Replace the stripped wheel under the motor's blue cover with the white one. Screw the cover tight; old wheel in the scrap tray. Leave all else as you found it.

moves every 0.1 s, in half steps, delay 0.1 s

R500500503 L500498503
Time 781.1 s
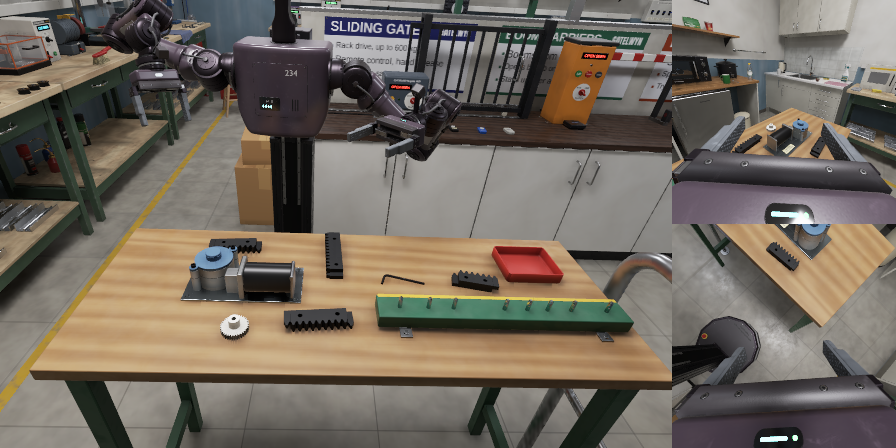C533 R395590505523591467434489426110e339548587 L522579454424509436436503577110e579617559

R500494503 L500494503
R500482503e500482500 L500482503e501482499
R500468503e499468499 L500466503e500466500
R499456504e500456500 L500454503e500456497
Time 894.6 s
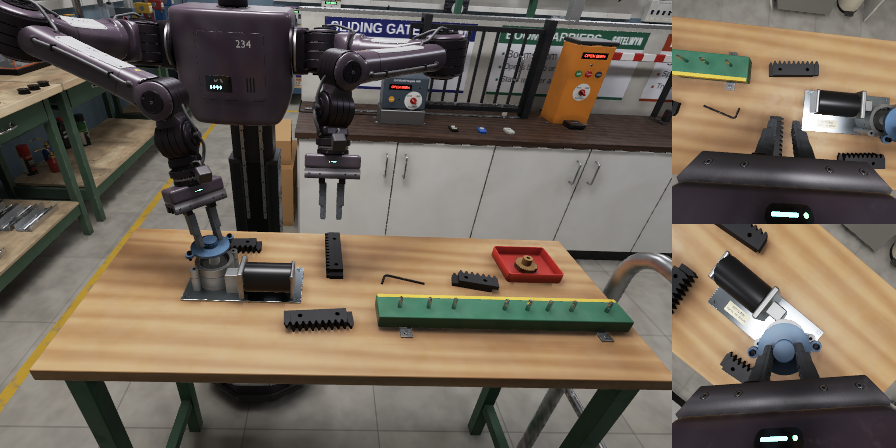C533 R441624418521595478429500430031e359529449 L504609423501593463400500499022e564537488

R501510499
R499506501
hold
hold
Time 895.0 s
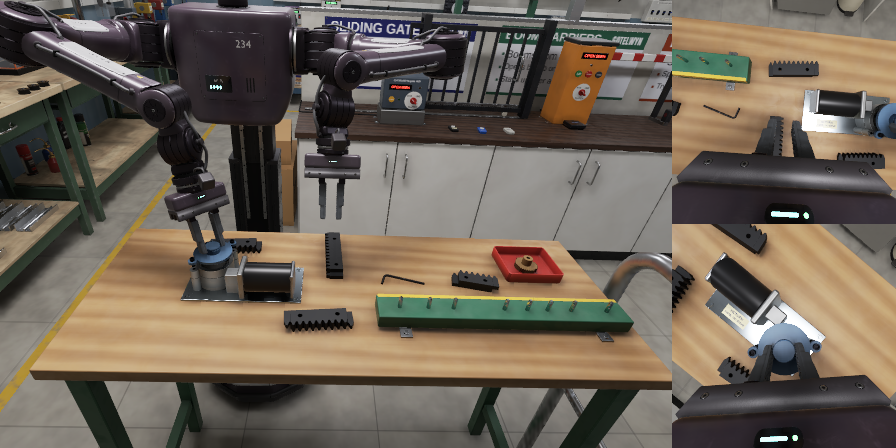C533 R442626417522595478429500430031e360531448 L504609423501593463400500499022e564537488

hold
R497500503
R497502503
R497506503
R499506501
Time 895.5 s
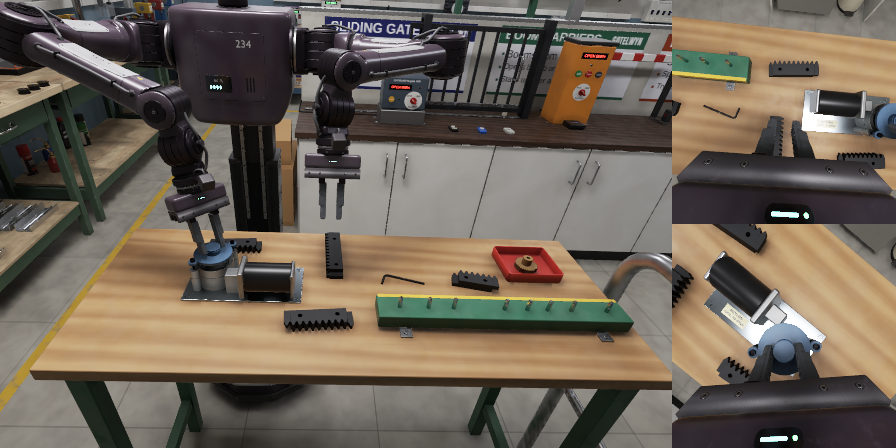C533 R442627417522595478429500430031e360531448 L504609423501593463400500499022e564537488

R499506501
hold
R497500503
hold
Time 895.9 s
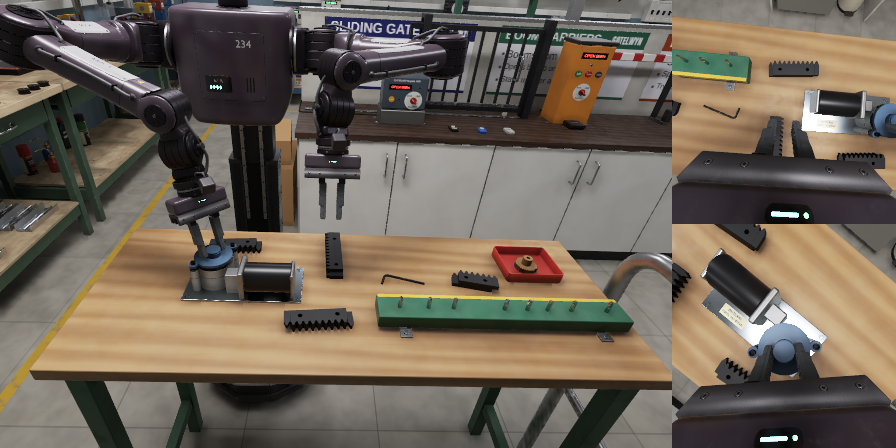C533 R442628417522595478429500430031e361532448 L504609423500593463400500499022e564537488

hold
R499502501
R499506501
R499508501
R499506501
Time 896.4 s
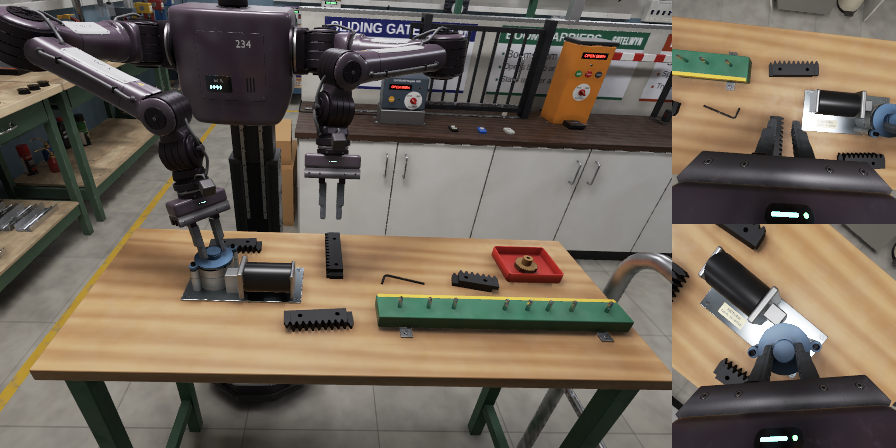C533 R442630416522595478429500430031e361533448 L504609423500593463400500499022e564537488

R497504503
hold
hold
R497502503500500500515
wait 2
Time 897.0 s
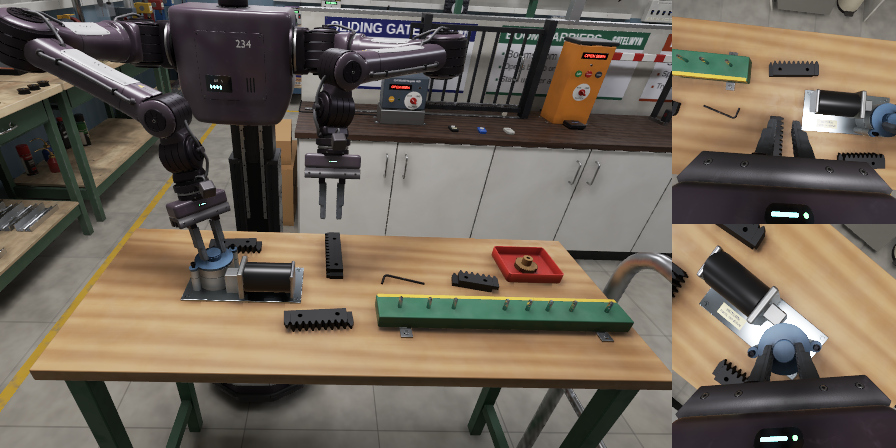C533 R442630416522595478429500430031e361533447 L504609423500593463400500499022e564537488

hold
hold
R499498504
R499494504
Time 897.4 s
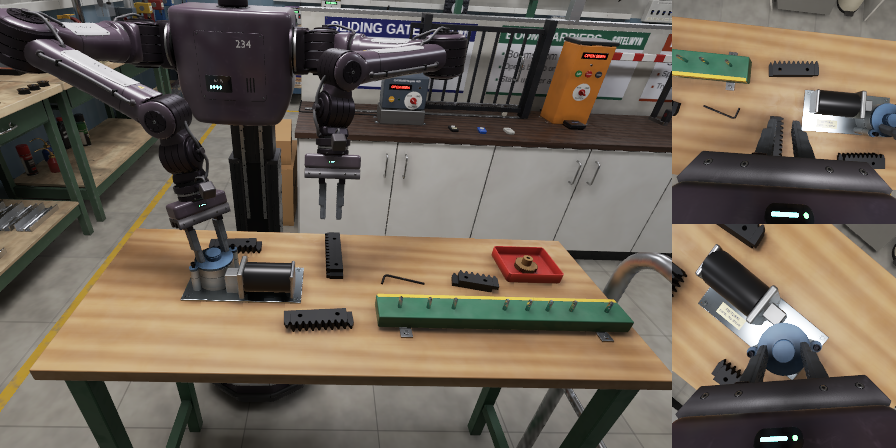C533 R442631417522595478429500430046e361533447 L504609423500593463400500499022e564537488

R497488503
R499482501500494503500
R502476504499484504500
R505476507498468509473e513472501
